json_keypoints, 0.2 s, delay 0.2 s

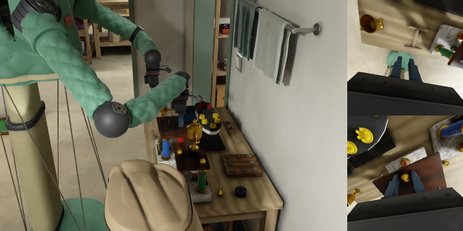R 645 -174 185, 1 0 -100, -13 -99 0, 34. L 517 66 212, 0 0 -100, 9 -100 0, 18. Base. Camera 549 -1619 980, 4 88 -46, 100 -4 0
{"right": {"points": [644.3, -174.2, 304.8, 648.6, -147.2, 184.9, 641.7, -200.3, 184.7]}, "left": {"points": [517.3, 65.8, 332.4, 519.1, 46.6, 212.5, 515.5, 84.7, 212.4]}, "base": [0.0, 0.0, 0.000]}

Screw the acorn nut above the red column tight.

{"right": {"points": [645.1, -175.8, 305.0, 626.8, -155.4, 185.2, 663.8, -194.1, 184.9]}, "left": {"points": [517.2, 66.0, 332.3, 519.1, 46.7, 212.4, 515.5, 84.8, 212.3]}}
